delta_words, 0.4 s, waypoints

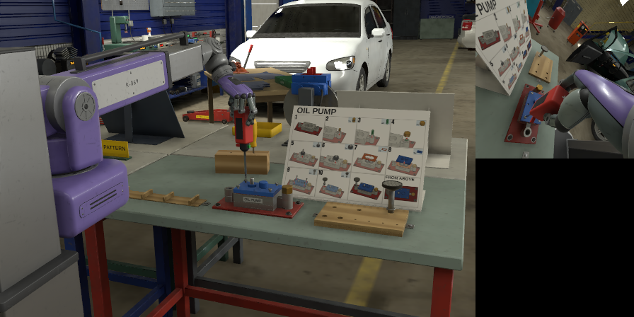R 9 308 1542, 1 100 -2, 77 -2 -64, 36, tips 13 20 122, 23 71 123, 5 71 123, -8 29 64, -17 31 56. Base. Camera 563, -1 27 96, 100 3 0

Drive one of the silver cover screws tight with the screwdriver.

R left 1 down 2 close 14t504538484i498478494m500479492r500500500l500500501 B500500500
